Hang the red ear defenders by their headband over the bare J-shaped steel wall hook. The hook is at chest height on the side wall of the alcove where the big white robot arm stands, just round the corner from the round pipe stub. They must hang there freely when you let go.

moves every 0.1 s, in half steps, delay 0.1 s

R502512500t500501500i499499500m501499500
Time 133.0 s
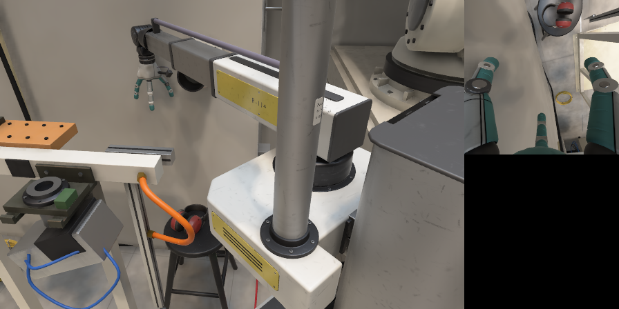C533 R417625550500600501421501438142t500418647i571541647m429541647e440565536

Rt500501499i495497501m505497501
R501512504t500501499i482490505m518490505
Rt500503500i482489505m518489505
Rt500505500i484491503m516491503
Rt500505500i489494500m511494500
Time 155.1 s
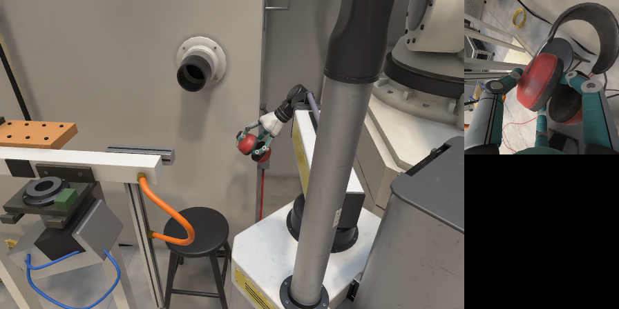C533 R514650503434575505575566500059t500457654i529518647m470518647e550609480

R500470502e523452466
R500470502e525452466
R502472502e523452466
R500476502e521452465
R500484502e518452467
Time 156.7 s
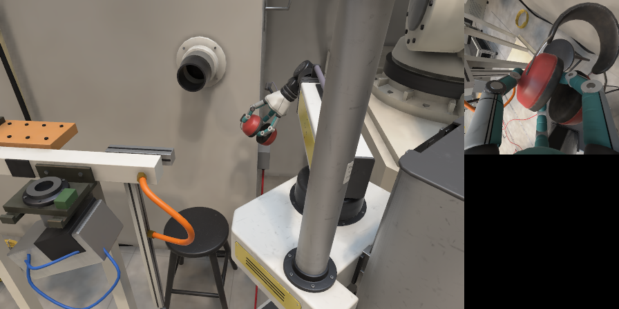C533 R519632502434575503575566499059t500457654i529518647m470518647e553589480

R590494485512496523500
R587482490519498526500
R571478501527500528500
R553476512532500524500
R537476521537502521500
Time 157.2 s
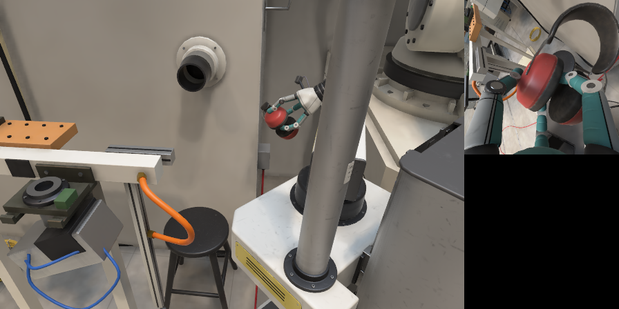C533 R539622500420559512560579512059t500457654i529518647m470518647e575589474

R531474528537504519500
R524472535537506517500
R521472541537506517500
R520470545538508515500
R520468546538510515500
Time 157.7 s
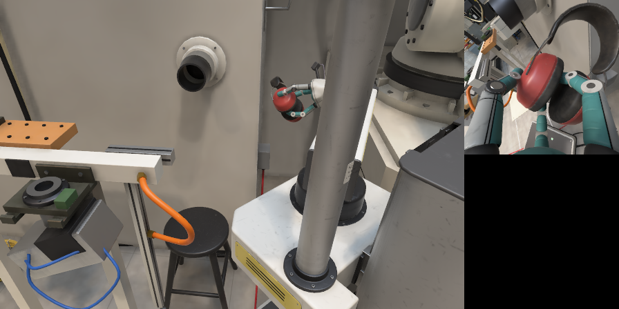C533 R545610508413539531548580536059t500457654i529518647m470518647e584589471

R519466550538510513500
R520464555538510513500
R523462561538512513500
R522460565538512513500
R523460570541514512500
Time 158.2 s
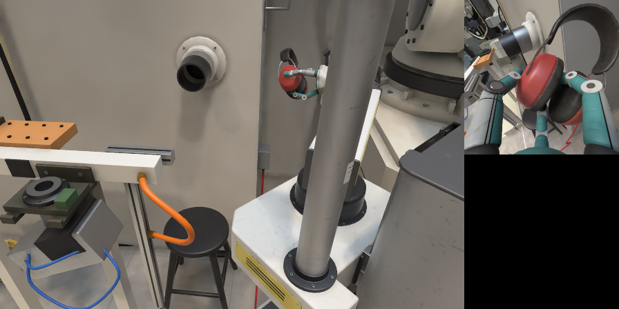C533 R551596522414515548544570557059t500457654i529518647m470518647e589589474

R526460576541514510500
R529460583539514509500
R532462591539512509500
R532464600537512507500
R531470606538510505500
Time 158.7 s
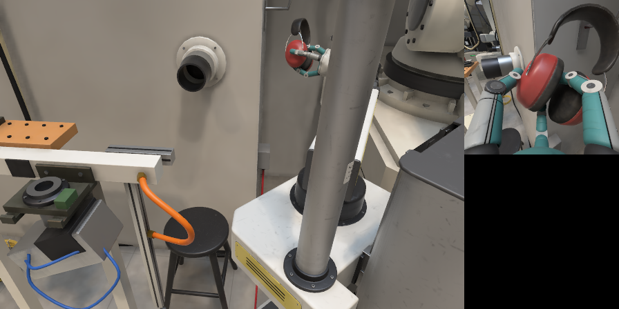C533 R558580542419491558546551573059t500457654i529518647m470518647e593589486

R528476611534506502500
R527484615533504500500
R526492619531500498500
R524498619532496494500
R522508622532492490500
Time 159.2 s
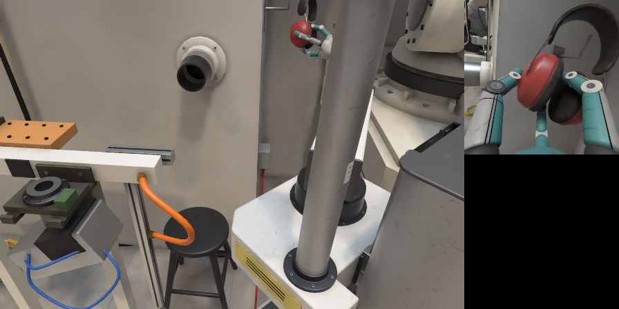C533 R565569570421474555549528583059t500457654i529518647m470518647e600589514

R522516620531490488500
R522524612527486487500
R521528595523486488500
R518532575518488489500
R513534551514490492500
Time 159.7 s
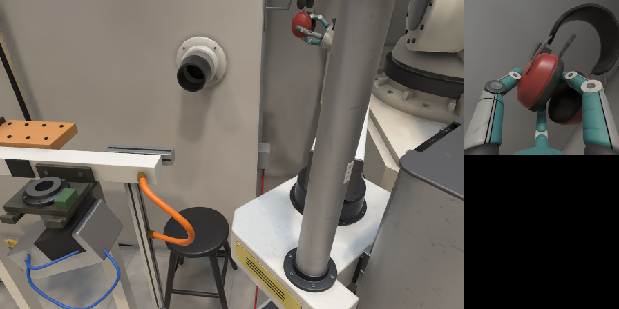C533 R570568596413472540541503591059t500457654i529518647m469517647e611589550

R507532528507494495500
hold
hold
hold
R499530504
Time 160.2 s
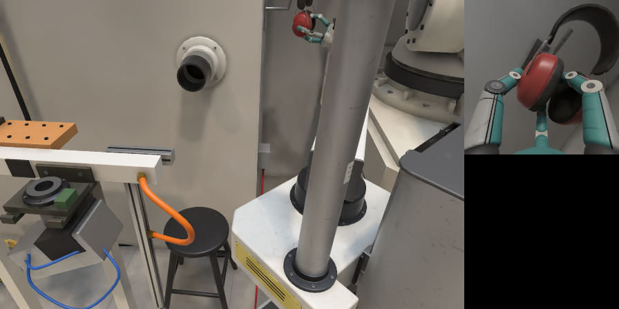C533 R571568601411473536538498593059t500457654i529518647m469517647e614589560

R493528505502496500500
R485528505502490500500
R477526506502484500500
R468526506504478503500
R462526509504476503500
R461528511502474500500
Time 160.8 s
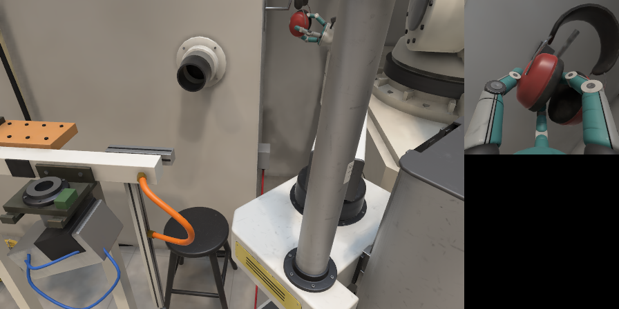C533 R567568601408472526528496596059t500457654i529518647m469517647e612589566

R459530513500474500500
R455530512500476500500
R453534511500480500500
R455542510499486496500
R464548509499492494500
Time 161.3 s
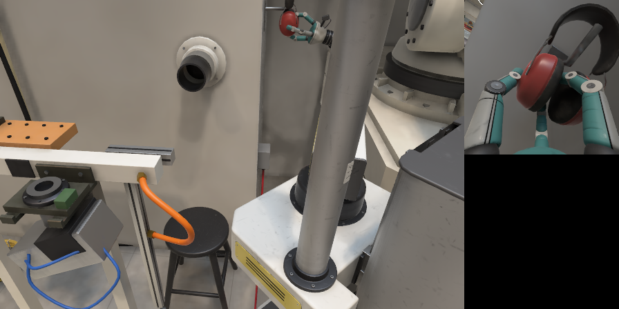C533 R556567602404472506508496600059t500457654i529518647m469517647e605589579

R474550507500496492500
R483546505499498494500
R491542502
hold
hold
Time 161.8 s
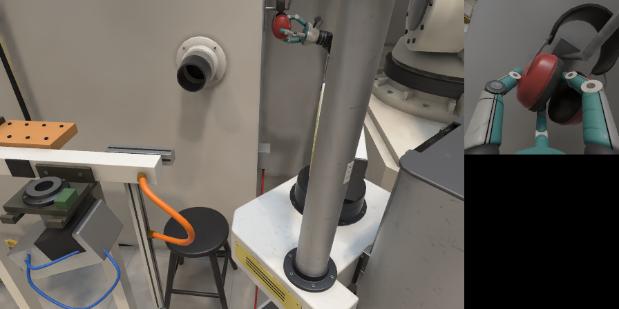C533 R550571603403478502503496600059t500457654i529518647m469517647e601589582

hold
hold
R500542502e525512466
R500560502e525528466
R499578504e525542466
R499588504e527548466
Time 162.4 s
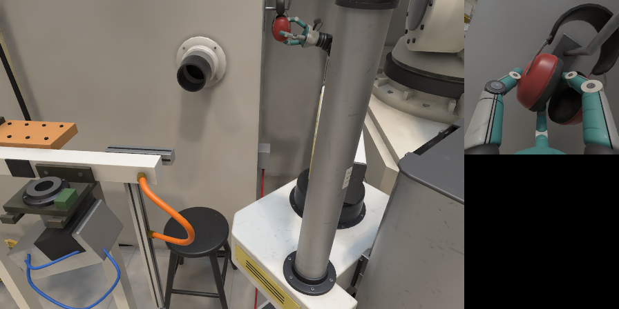C533 R550574603403478503503496600059t500457654i529518647m469517647e601591582

R500588502e525548466
R500584502e525548466
R500570502e523542466
R500552502e522522468
hold
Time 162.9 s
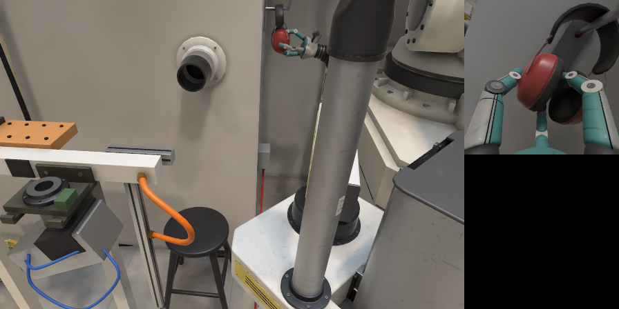C533 R550585603403477503504496600059t500457654i530518647m470518647e601603582

Ri499498499m501498500
Ri499497499m501497499
R499536504i498496498m501494499
R499534504i496490498m501488498
Rt500480497i501495499m498495499
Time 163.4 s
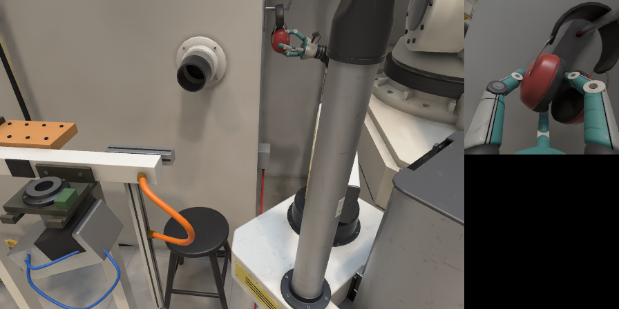C533 R550585603403478502503496600060t500461654i531522647m470523647e601604582

Rt500470497i502496499m496495499
Rt500470496i504498500m494498500
R500534502t500471492i503502501m497502501
Rt500485494i501503501m499503501
Rt500499497i500502500
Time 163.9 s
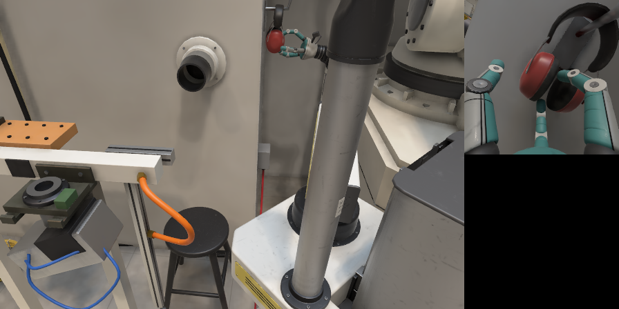C533 R550586603403478503503496600089t500421647i534519647m466519647e601604582

Rt500508501
Rt500508501
Rt500505501m500499500
Rt500503500
Rt500502500
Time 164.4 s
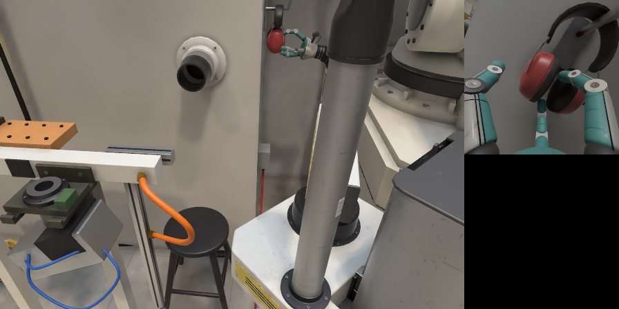C533 R550586603403478503503496600085t500428647i534520647m466520647e601604582

hold
Rt500501500
hold
hold
hold
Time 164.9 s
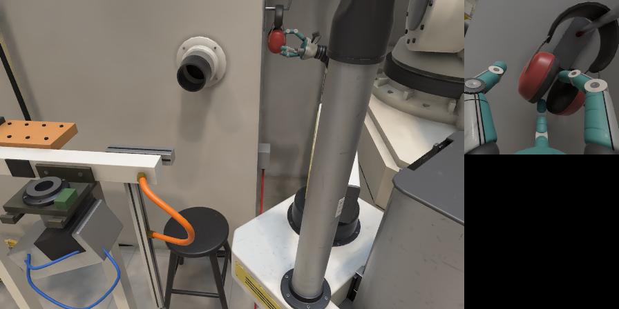C533 R550586603403478503503496600083t500430647i534520647m466520647e601604582

R516534501
R535534497
R557534490
R565534480
R561534457
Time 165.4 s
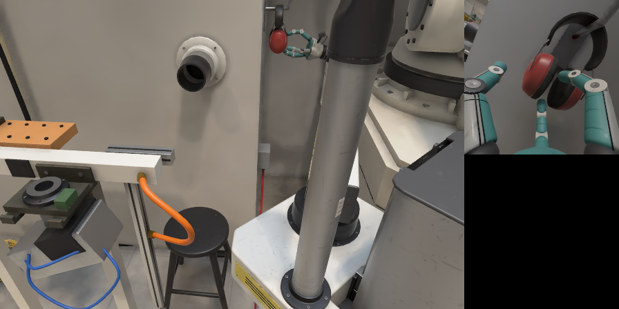C533 R558586602403478503504496600083t500430647i534520647m466520647e606604581

R547532434
R524532415
R507530410
R494530415
R489530427
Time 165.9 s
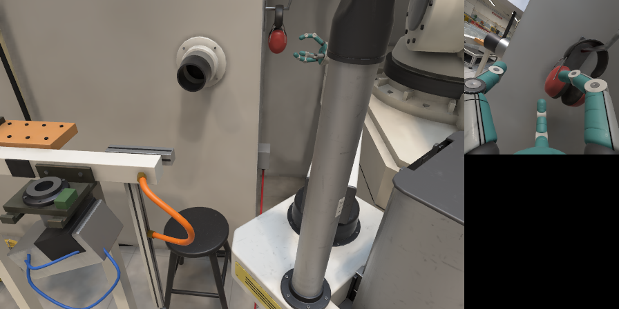C533 R566586583403478503504496600083t500430647i534520647m466520647e615604565

R488530445
R491530460
R495528481
hold
R499528504
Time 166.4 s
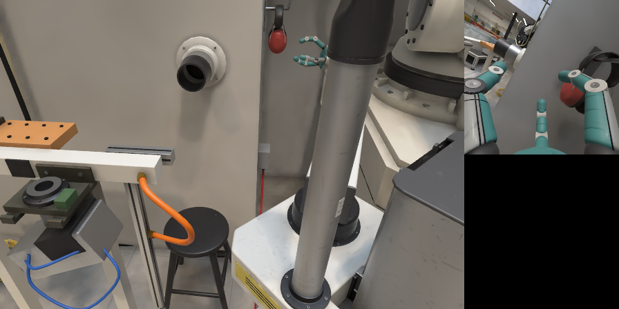C533 R564586571403478503504496600083t500430647i534520647m466520647e612604551

hold
hold
hold
hold
hold
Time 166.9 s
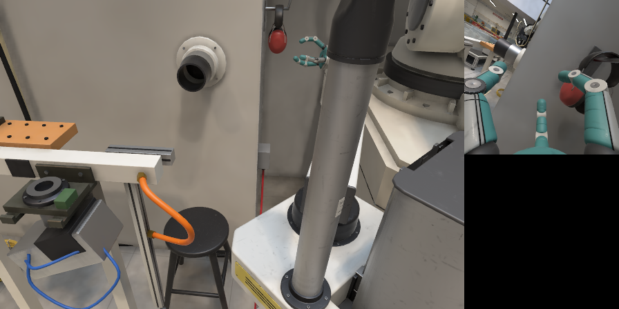C533 R564586571403478503503496600083t500430647i534520647m466520647e612604551

hold
hold
hold
hold
hold
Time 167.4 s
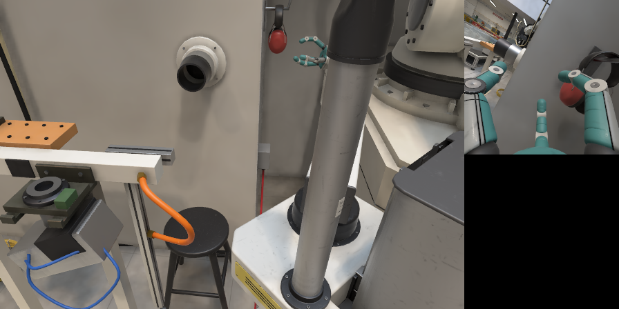C533 R564586571403478503503496600083t500430647i534520647m466520647e612604551

done
